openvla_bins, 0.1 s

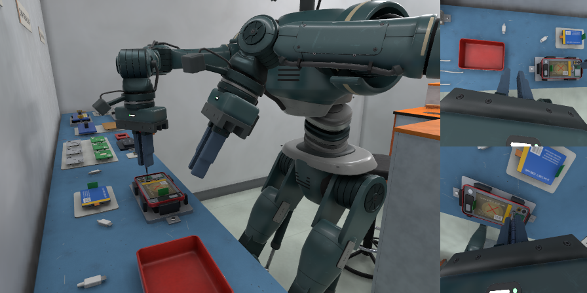R -168 31 655, 3 96 29, -87 -12 48, 9. L -33 31 451, -47 88 13, -25 -27 93, 16. Base. Camera 290, -2 -96 -28

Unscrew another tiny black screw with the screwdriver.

128 126 127 128 127 127 0 128 128 128 128 128 128 36 128 128 128
